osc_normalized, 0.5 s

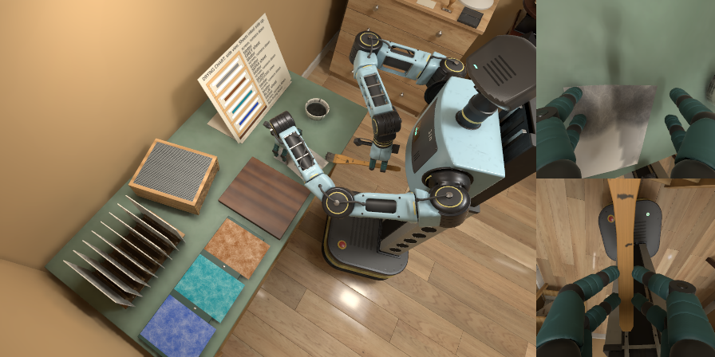R 191 17 912, -25 3 -97, -10 -99 0, 11, tips 19 -13 131, 19 14 131, -19 14 130, -19 -13 131. L 526 -19 853, -11 -31 -94, -31 -89 33, 99, tips 19 58 131, 19 -58 131, -19 -58 131, -19 58 131. Base. Camera 475 648 1853, 8 -45 -89, -97 -25 4

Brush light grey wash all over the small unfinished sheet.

[0.208, -0.540, 0.286, 0.018, 0.194, 0.001, 1.00, 0.000, 0.000, 0.000, 0.000, 0.000, 0.000, 0.000, 0.000, 0.000, 0.000, 0.000, 0.000, 0.000, -0.005, 0.000, 0.000, 0.000, 0.000, -0.84, 0.000, 0.000, 0.000, 0.000, -0.007, -0.005, 0.000, 0.000, 0.000, 0.000, 0.000, 0.000, 0.000, 0.000, 0.000]
